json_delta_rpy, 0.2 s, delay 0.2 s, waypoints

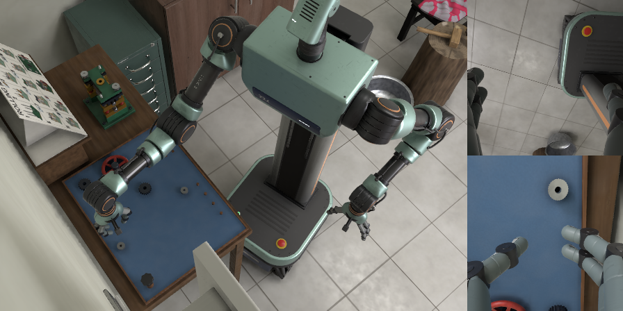R 615 -287 872, -1 0 -100, 94 -34 -1, 37, tips 0 -28 145, 12 26 146, -12 26 146. L 93 310 714, 0 0 -100, 0 -100 0, 126, tips 0 75 145, 12 -74 147, -12 -74 147. Base. Camera 863 322 2446, -38 -26 -89, -59 81 2

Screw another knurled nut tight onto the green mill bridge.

{"right": {"position": {"x": -0.9, "y": 0.0, "z": 0.4}, "rotation": {"roll": -0.2, "pitch": -0.3, "yaw": -0.5}, "thumb": {"thumb_x": 0.0, "thumb_y": 0.8, "thumb_z": 0.1}, "middle": {"middle_x": 0.0, "middle_y": -0.8, "middle_z": 0.0}}, "left": {"position": {"x": -1.0, "y": -0.7, "z": 0.5}, "rotation": {"roll": 0.0, "pitch": -0.1, "yaw": 0.0}}, "base": {"forward": 13.6, "left": -0.6, "turn_left": 5.1}}
